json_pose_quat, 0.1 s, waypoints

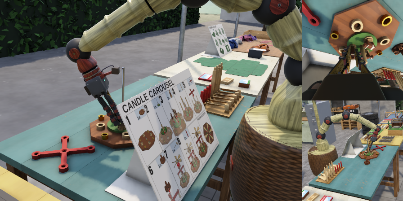R 630 8 75, -47 -8 -88, 17 -99 0, 13. Base. Camera 391 837 500, 13 -92 -38, -99 -16 5
{"arm": {"position": [0.630, 0.008, 0.075], "rotation": [0.022, 0.966, 0.082, -0.245], "gripper": 0.013}, "base": [0.000, 0.000, 0.000]}

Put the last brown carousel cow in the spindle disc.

{"arm": {"position": [0.631, 0.008, 0.070], "rotation": [0.021, 0.966, 0.073, -0.245], "gripper": 0.000}, "base": [0.001, 0.000, 0.000]}
